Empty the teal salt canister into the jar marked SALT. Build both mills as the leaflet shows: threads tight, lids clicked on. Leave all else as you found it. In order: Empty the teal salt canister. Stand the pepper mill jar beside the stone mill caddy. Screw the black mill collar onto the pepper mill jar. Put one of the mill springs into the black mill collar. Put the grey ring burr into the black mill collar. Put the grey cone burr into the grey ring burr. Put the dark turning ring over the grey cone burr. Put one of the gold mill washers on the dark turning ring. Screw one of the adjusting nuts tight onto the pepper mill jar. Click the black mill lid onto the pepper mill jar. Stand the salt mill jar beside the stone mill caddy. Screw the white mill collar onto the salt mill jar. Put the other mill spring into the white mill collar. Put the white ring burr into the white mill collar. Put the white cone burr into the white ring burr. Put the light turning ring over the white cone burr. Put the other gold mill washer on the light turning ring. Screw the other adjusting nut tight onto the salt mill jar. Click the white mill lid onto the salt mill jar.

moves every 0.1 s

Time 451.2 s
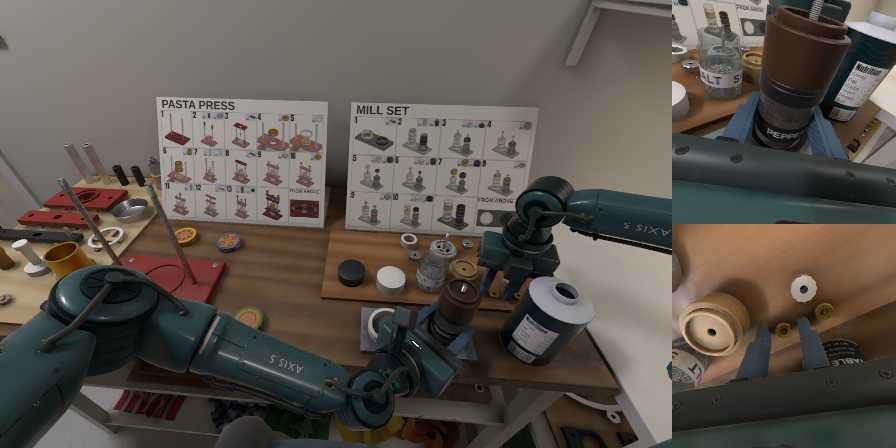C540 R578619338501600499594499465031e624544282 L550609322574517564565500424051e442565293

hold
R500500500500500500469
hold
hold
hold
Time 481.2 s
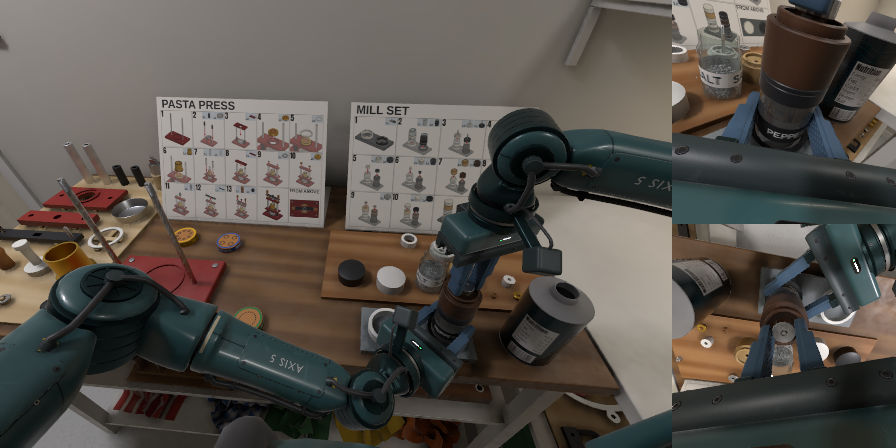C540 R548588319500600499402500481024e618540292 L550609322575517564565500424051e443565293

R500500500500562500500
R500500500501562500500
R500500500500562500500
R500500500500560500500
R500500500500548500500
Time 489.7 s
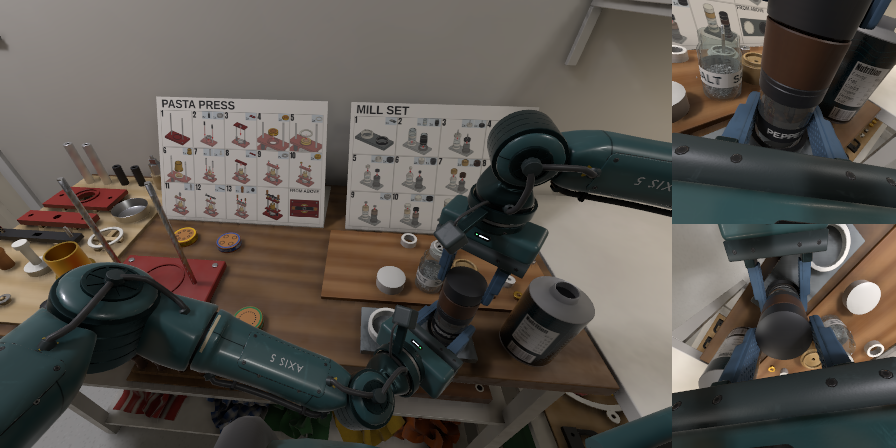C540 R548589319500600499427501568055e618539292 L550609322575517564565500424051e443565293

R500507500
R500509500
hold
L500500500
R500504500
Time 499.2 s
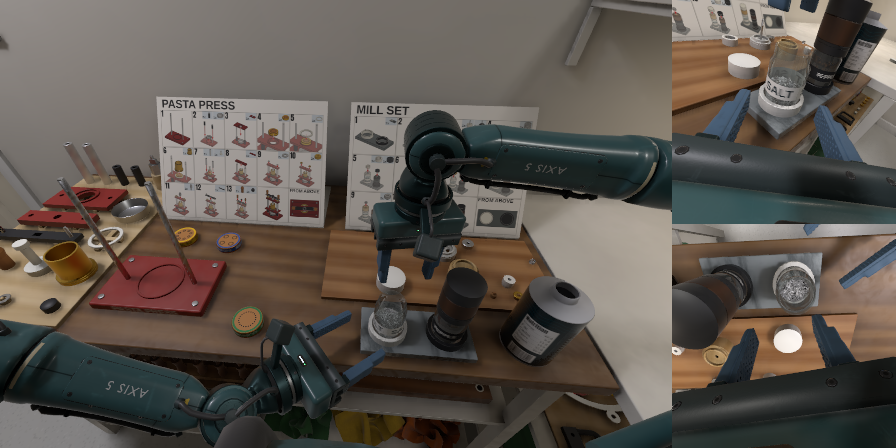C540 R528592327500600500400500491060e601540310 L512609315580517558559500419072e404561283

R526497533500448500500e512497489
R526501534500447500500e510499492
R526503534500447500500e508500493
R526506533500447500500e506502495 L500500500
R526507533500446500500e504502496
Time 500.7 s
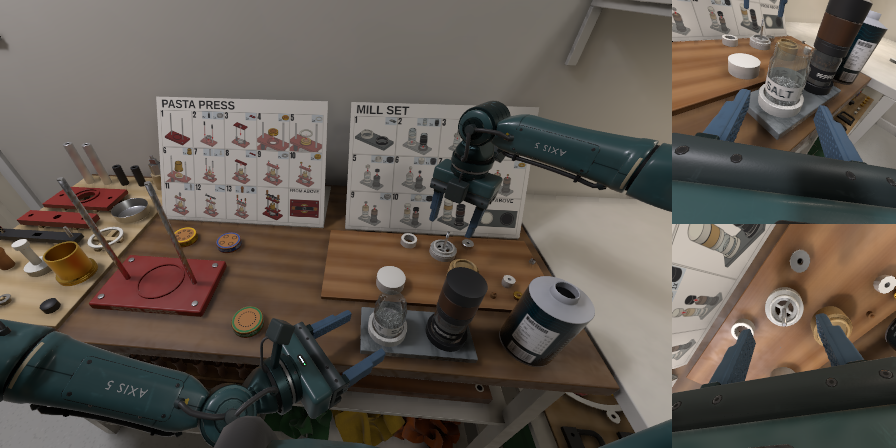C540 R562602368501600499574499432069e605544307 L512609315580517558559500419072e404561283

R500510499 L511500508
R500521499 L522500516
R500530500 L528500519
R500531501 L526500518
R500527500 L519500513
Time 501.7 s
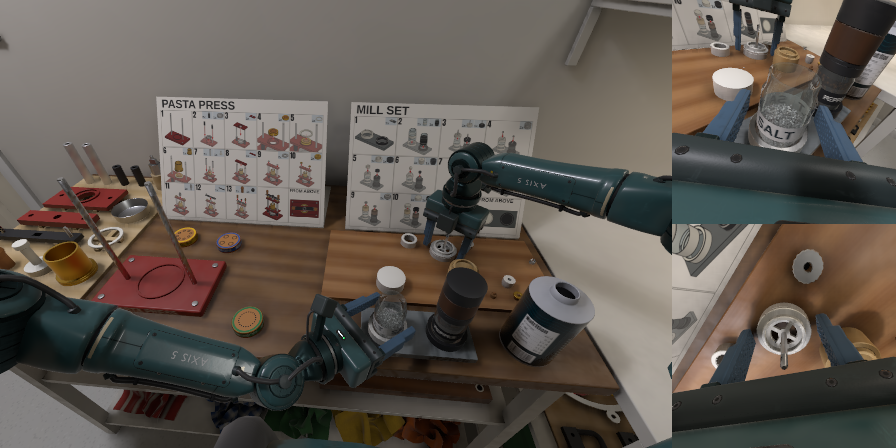C540 R562620368501600499574499432069e603550307 L525609324580517558559500419072e417562289

hold
R500500500500500500460 L500500500500500500460
R500500500500500500460 L500500500500500500460
R500500500500500500460 L500500500500500500460
R500500500500500500460 L500500500500500500460
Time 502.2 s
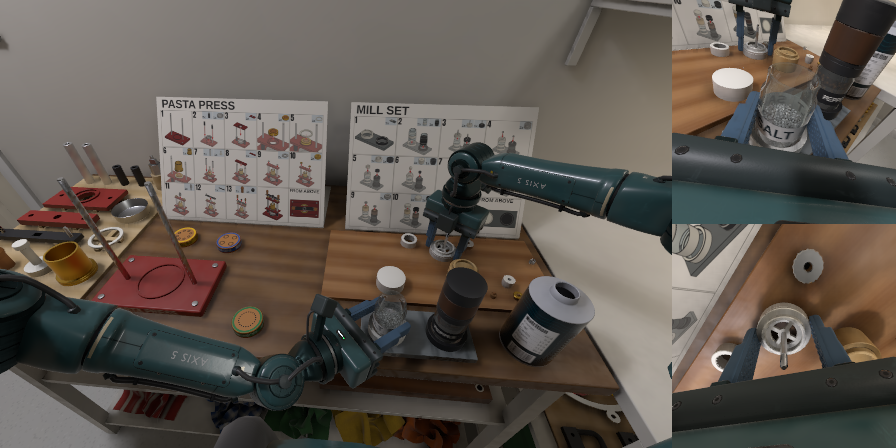C540 R562620368501600499574499432055e603550308 L525609324580517558559500419051e417562289

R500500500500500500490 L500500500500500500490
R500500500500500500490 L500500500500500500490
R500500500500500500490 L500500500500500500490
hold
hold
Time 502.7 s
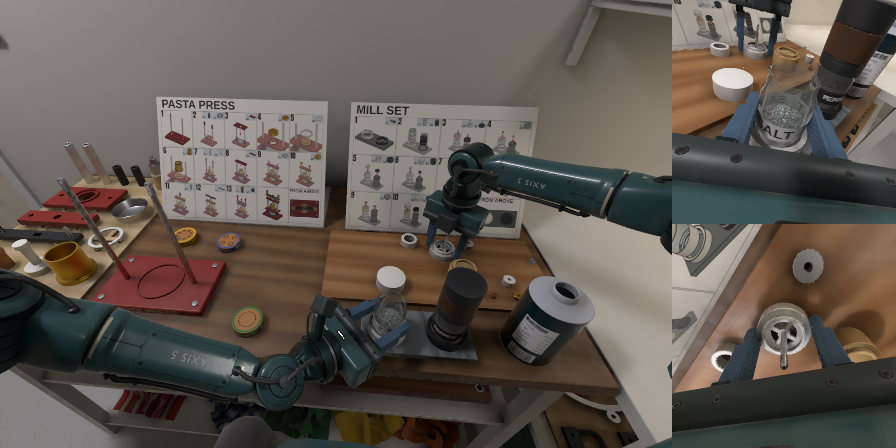C540 R562620368501600499574499432055e603550308 L525609324580517558559500419051e417562289

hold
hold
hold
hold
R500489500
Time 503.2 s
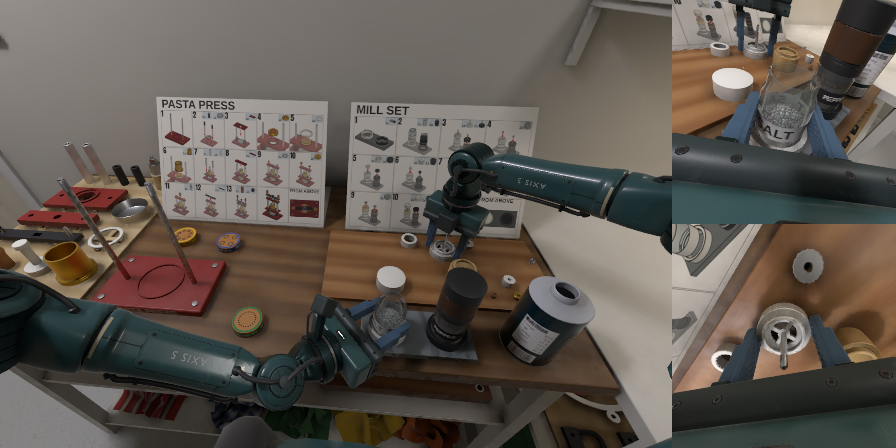C540 R562620368501600499574499432055e603550308 L525609324580517558559500419051e417562289

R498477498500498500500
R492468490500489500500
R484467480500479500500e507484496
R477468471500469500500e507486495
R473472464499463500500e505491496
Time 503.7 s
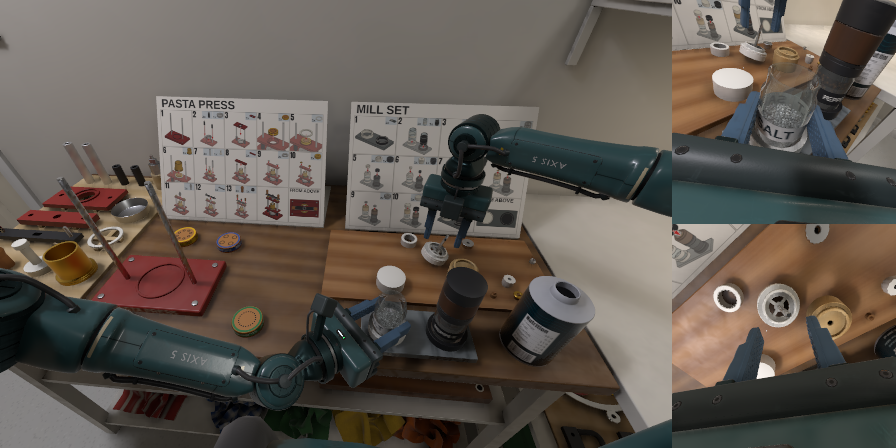C540 R556605361501600500589500454049e606544306 L525609324580517558559500419051e417561289

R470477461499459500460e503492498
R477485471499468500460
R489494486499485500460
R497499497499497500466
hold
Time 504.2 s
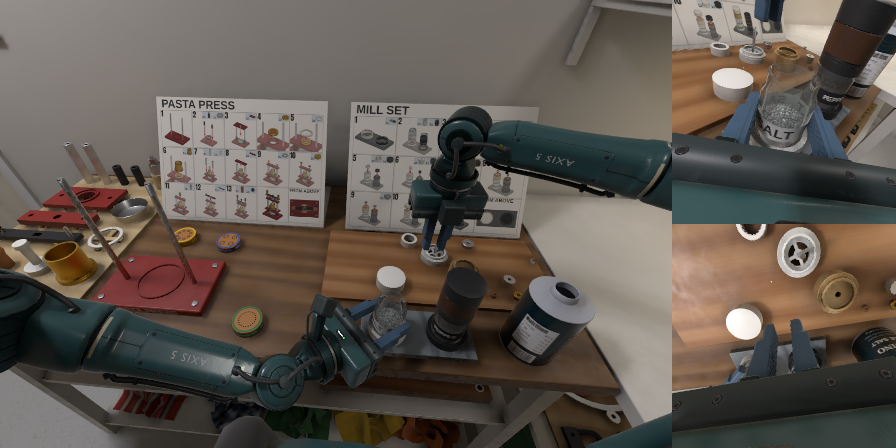C540 R547598350501600499600499495016e607541305 L525609324580517558559500419051e417562289

R500501500500500500500
hold
hold
R507501511500497500540
R513502523500494500540
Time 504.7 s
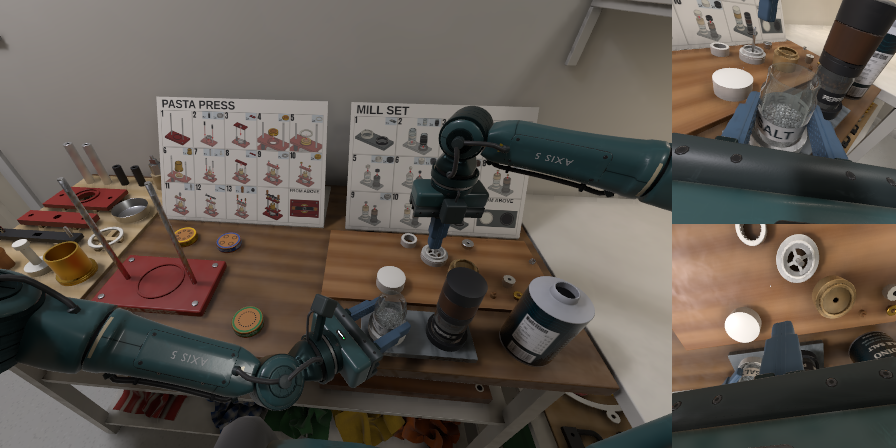C540 R548599351501600500600499497000e607542305 L525609324580517558559500419051e417562289

R518504531500493500540
R519506533500492500540
R515507525500494500540
R509508515501496500540
R504506506501498500534
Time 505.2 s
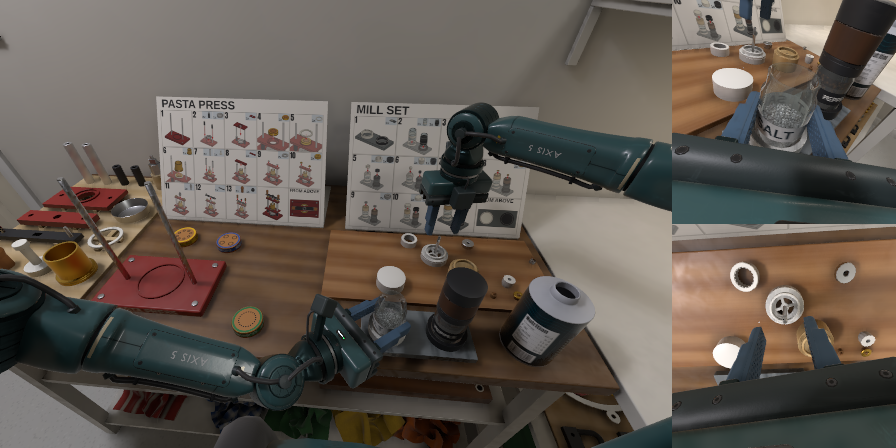C540 R556602364501600500600499508048e604543307 L525609324580517558558500419051e417562289

hold
hold
hold
R500509500
R500520500
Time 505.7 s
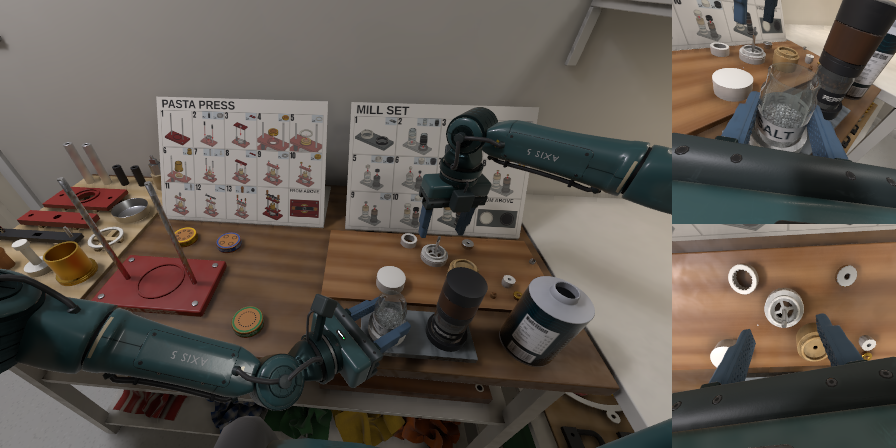C540 R556605365501600500600499509069e604543307 L525609324580517558559500419051e417562289

R500529500
R500531500
R500527500
R500521500
R500514500
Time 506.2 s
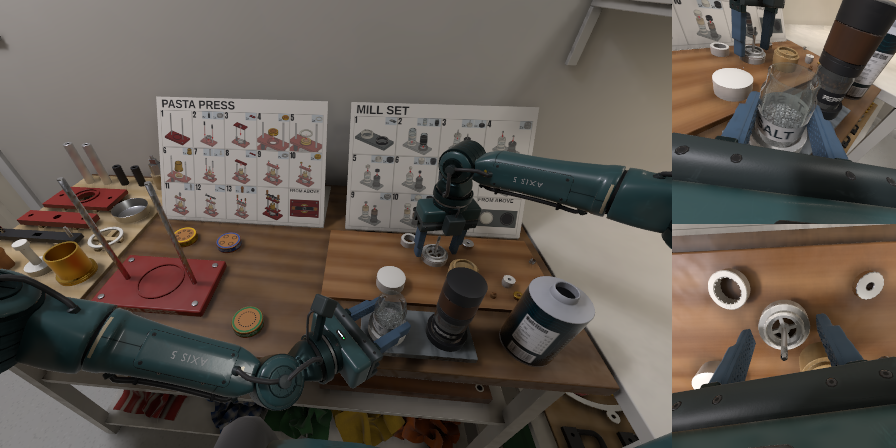C540 R556618364501600500600499509069e603548308 L525609324580517558559500419051e417562289

R500509500
hold
hold
hold
R500500500500500500460
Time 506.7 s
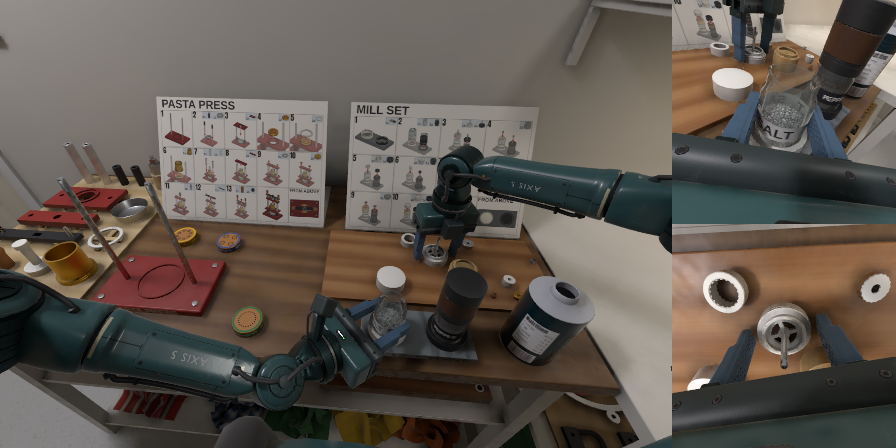C540 R556620364501600500600499509069e603549308 L525609324580517558559500419051e417562289

R500500500500500500460
R500500500500500500460
hold
hold
hold
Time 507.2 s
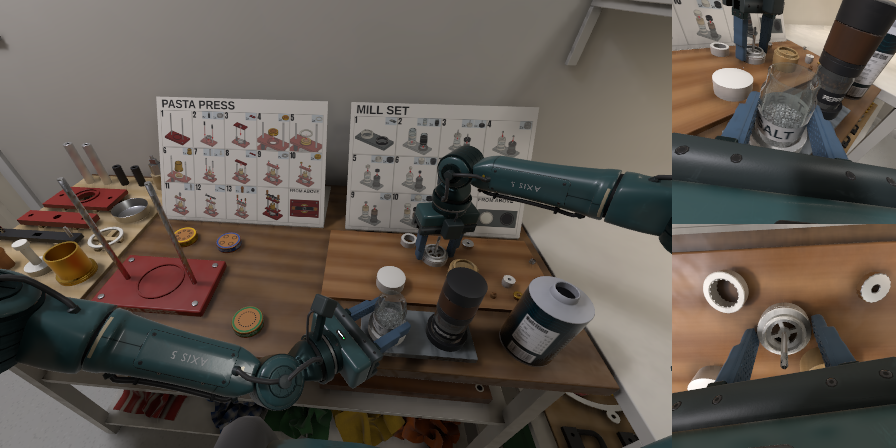C540 R556620364501600500600499509056e603549308 L525609324580517558559500419051e417562289

R500500500500500500460
R500500500500500500490
R500500500500500500490
R500500500500500500490
hold
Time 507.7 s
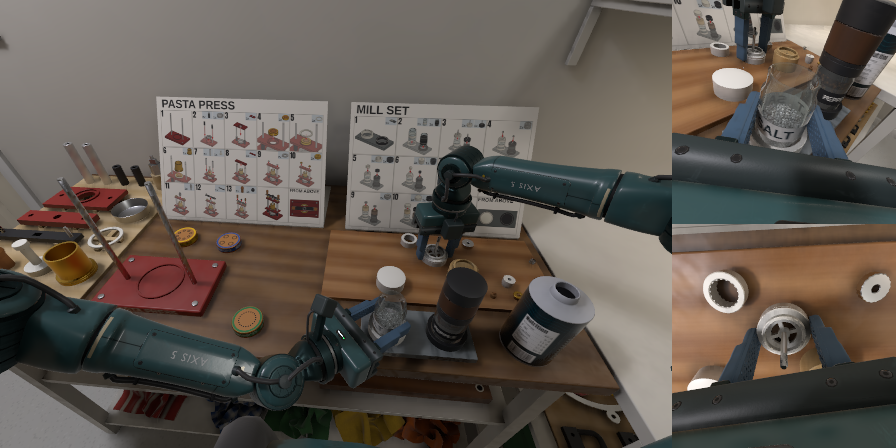C540 R556620364501600500600499509055e603549308 L525609324580517558559500419051e417562289

hold
hold
hold
R500488500
R498476497500499500500
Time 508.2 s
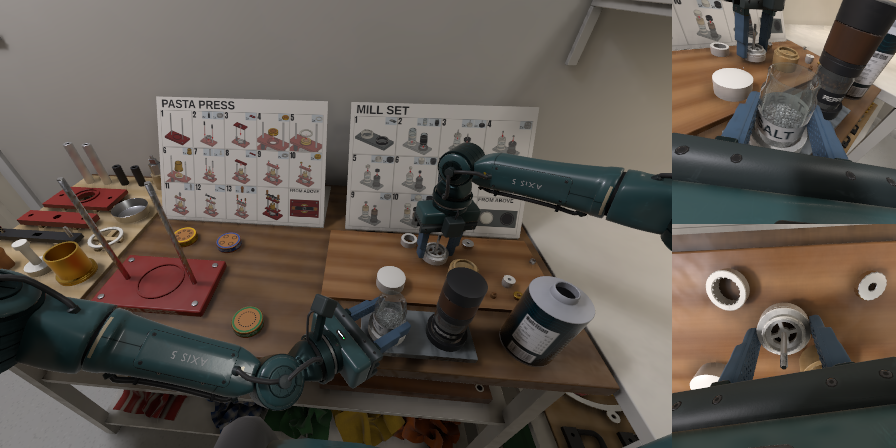C540 R556617364501600500600499509055e603549308 L525609324580517558559500419051e417562289

R491466488500493500500
R483464476500485500500
R476466466500479500500e505486497
R472471461499476500500e502487499
R469475458499474500500
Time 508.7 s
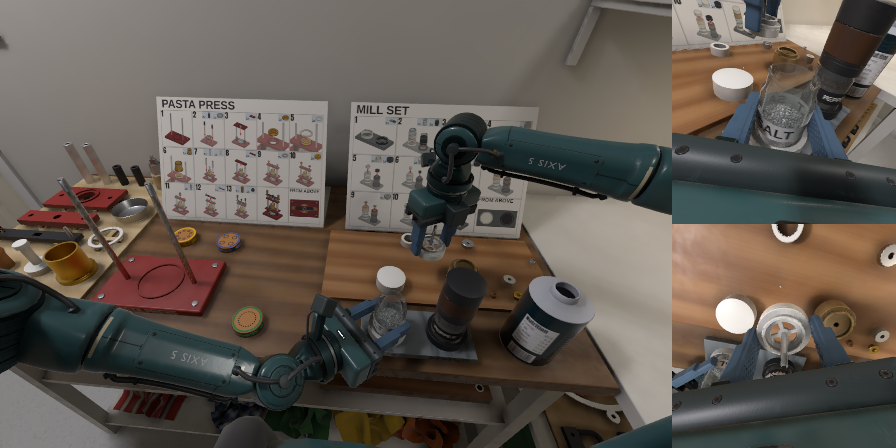C540 R545600350501600500592499540055e606542306 L525609324580517558559500419051e417562289

R468478456499473500500
R467481455499472500500
R468483455499472500500
R469487457500473500500
R472491461500476500500
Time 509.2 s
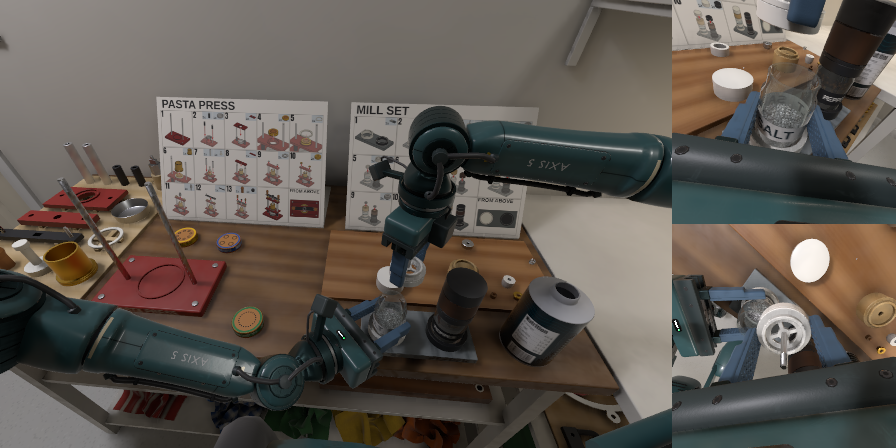C540 R528591327500600501563499578055e602540309 L525609324580517558559500419051e417562289

R479497471499483500500
R487501483499490500500
R494503493499495500500
hold
hold
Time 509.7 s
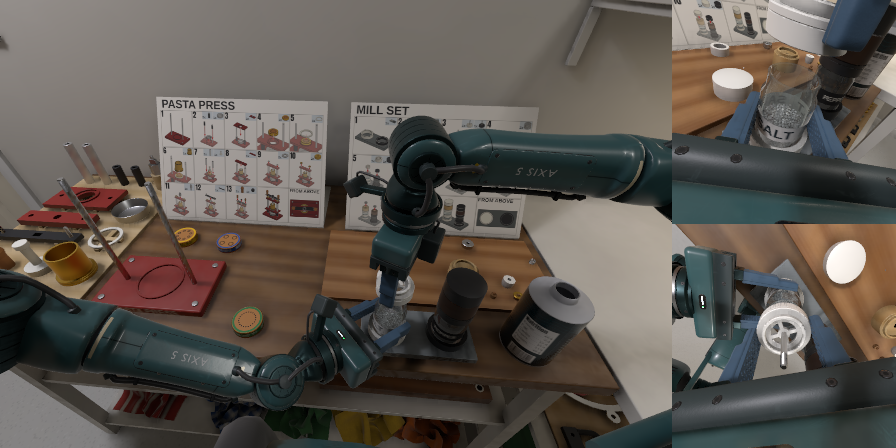C540 R523591321501600499551500586055e598540312 L525609324580517558559500419051e417562289

hold
R501508500
R501516500
R500518499e500504500
R500515500
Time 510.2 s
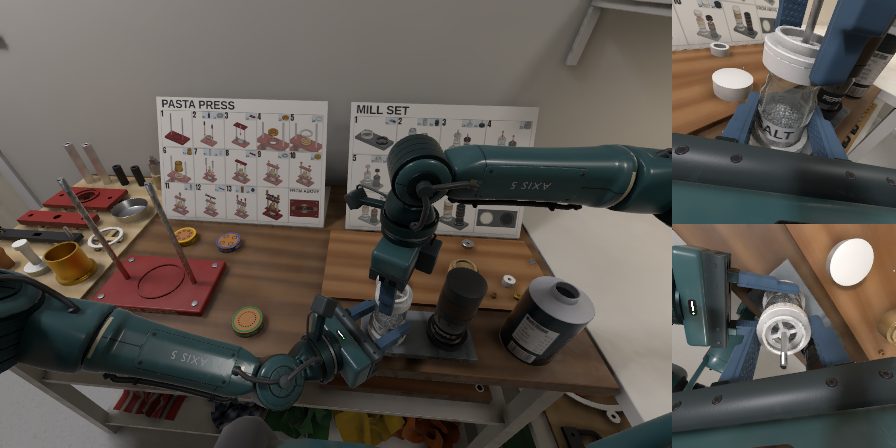C540 R523597321501600499551500586055e598541312 L525609324580517558559500419051e417562289

R500510500
R500507500
R500504500
hold
hold
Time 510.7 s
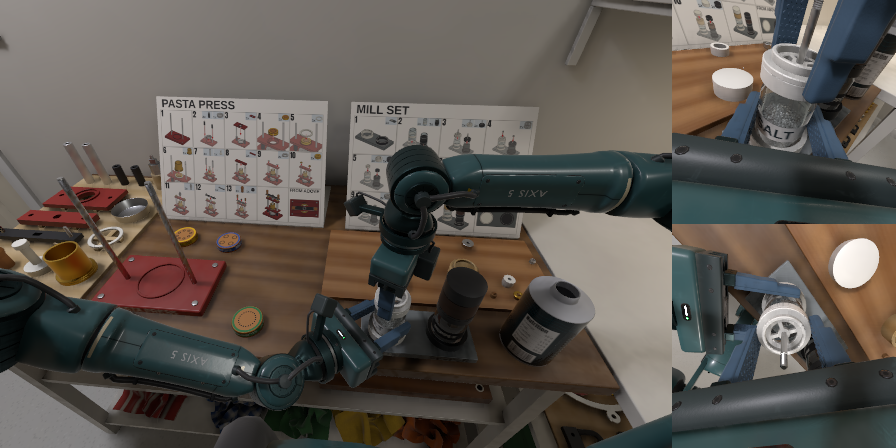C540 R523599321500600499551500586055e598542312 L525609324580517558559500419051e417562289

R500501500500524500500
R500502500500548500500
R500502500500559500500
R500502500500559500500
R500502500500560500500e500500500
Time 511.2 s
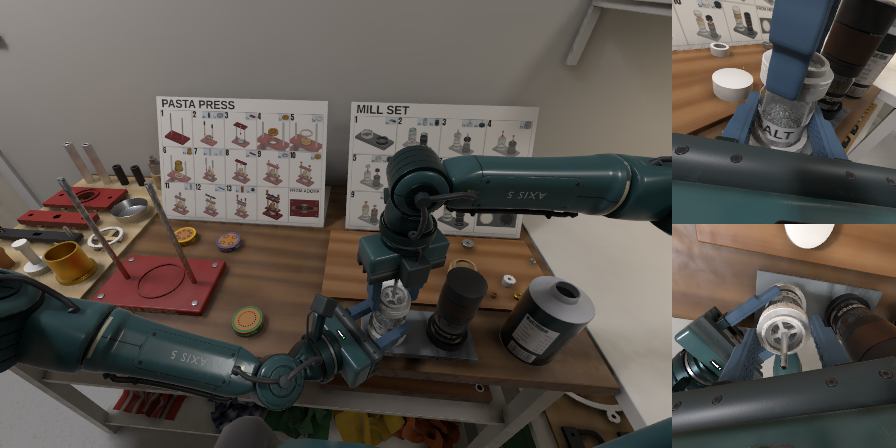C540 R523599321500600499596500529055e598543312 L525609324580517558558500419051e417562289

R500502500500561500500
R500502500500561500500
R500502500500560500500
R500502500500560500500
R500502500500560500500e499501500
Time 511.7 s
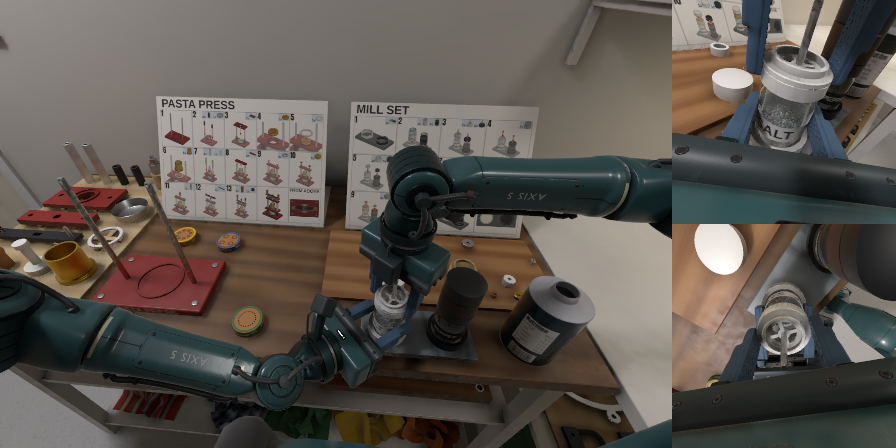C540 R523599321500600499571499429055e598544312 L525609324580517558558500419051e417562289

R500502500500560500500
R500502501500560500500
R500502501500561500500
R500502501500561500500e500501500
R500502500500560500500
